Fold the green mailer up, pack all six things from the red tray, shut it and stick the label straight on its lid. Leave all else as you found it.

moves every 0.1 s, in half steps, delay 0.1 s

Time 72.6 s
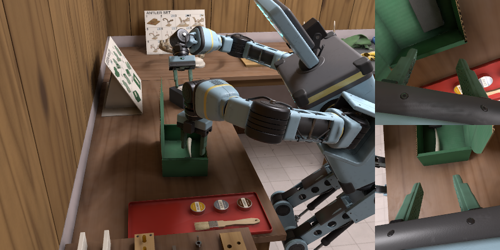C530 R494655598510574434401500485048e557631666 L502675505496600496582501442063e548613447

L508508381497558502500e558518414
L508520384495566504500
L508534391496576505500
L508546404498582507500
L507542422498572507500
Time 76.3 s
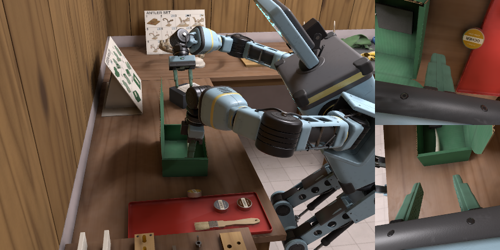C530 R494655598510574434401500485048e557631666 L500674499486599499503500400000e553616437

L502520473488422511530
L503524470487410512500
L504524469487408512531e490490520
L506522471487408512500e488490524
L506520471485408514517e485496526
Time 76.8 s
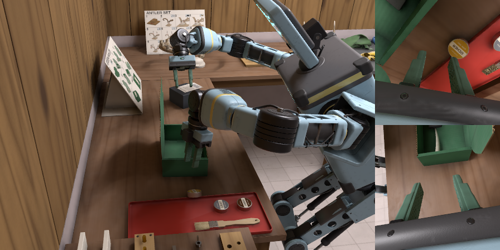C530 R494655598510574434401500485048e557631666 L500679493484597480562494422043e551615440

L508522471485408514500e485498526
L508522471488410514509e485504524
L506518478490428510500e489506516
L506514485493448508500
L504506492495472504500
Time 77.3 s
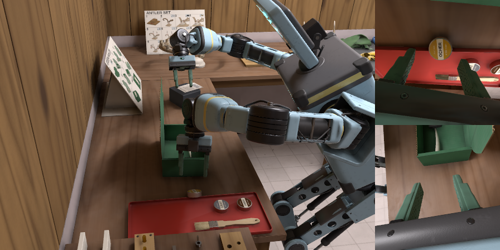C530 R494655598510574434401500485048e557631666 L502685486498592461600499493068e547615446

L502502499
hold
hold
L502530486
L502558473
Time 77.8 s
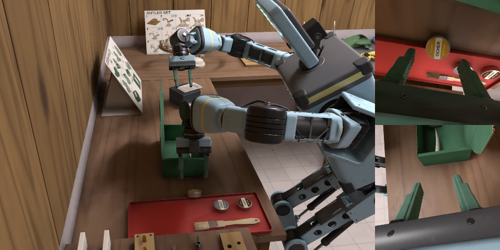C530 R494655598510574434401500485048e557631666 L503686485501591459600501506068e547616448

L501558472
L501540482
L501522492
L500506497501500502460
L500500500501500502460
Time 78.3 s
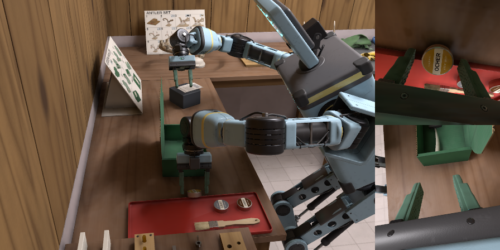C530 R494655598510574434401500485048e557631666 L503698480501591459600501506068e547622444

L500498500500500500460
L500500500500500500460
L500500500500500500490
L500500500500500500490
L501492504500502500490
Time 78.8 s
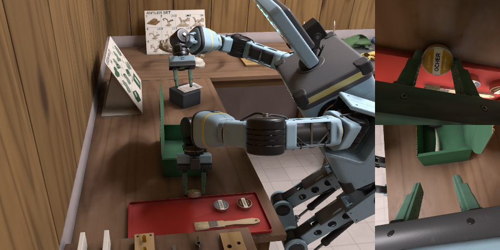C530 R494655598510574434401500485048e557631666 L503698479501591460600501506046e547622444

L500450523502508499500
L497408540503518498500e506450515
L496406541505548494500e514450505
L497426532509576488500e520464487
L494448529513588488500
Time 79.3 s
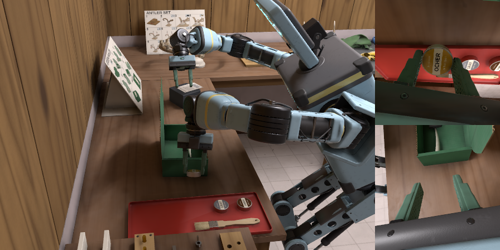C530 R494655598510574434401500485048e557631666 L503682486495592462599499486046e548614445

L492462539513588488500
L486478571512582489500
L479490601510570490500
L473500620508556491500e461504575
L473508623507546492500e459506589
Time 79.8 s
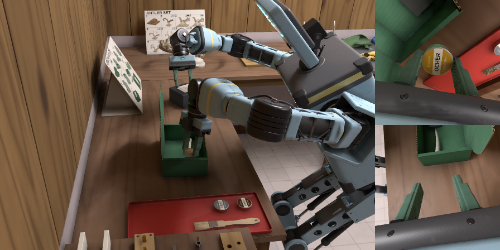C530 R494655598510574434401500485048e557631666 L499673506484597483556495417046e548612447

L474510625506542495500e461514595
L472510626508540497500e467520595
L472510626508540497500e472524602
L473508620506538495500e480524603
L479508598505532496500
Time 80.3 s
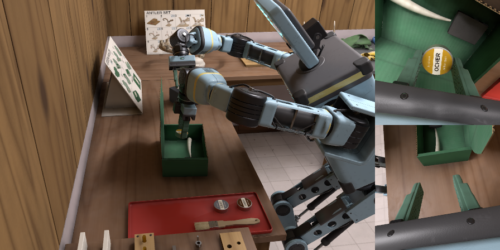C530 R494655598510574434401500485048e557631666 L491676541485599495519498402046e538616473

L485506569504522499500
L491502534503512500500
hold
L500500500
hold
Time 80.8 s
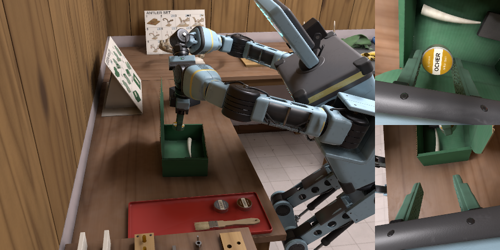C530 R494655598510574434401500485048e557631666 L489676554486599500504500400046e537620488

L500506500
L496536501
L491568502
L488584501
L487582502
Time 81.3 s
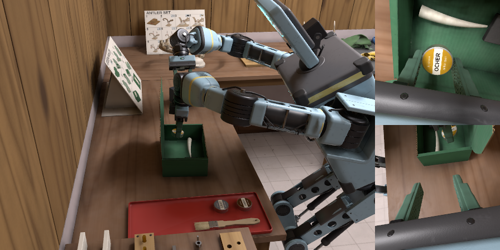C530 R494655598510574434401500485048e557631666 L487687554486599499504500400046e536624489

L491566502
L494546502
L498522501
L501508502500500500510
hold
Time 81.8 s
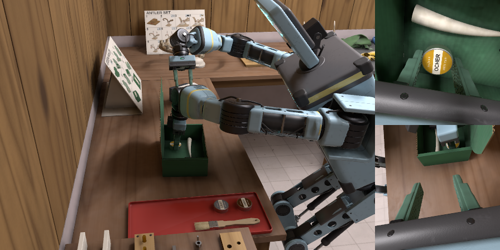C530 R494654598510574434401500485048e557631666 L485699554486599500504500400046e535633491

L500506500
hold
L502490499
L507444500
L515398496
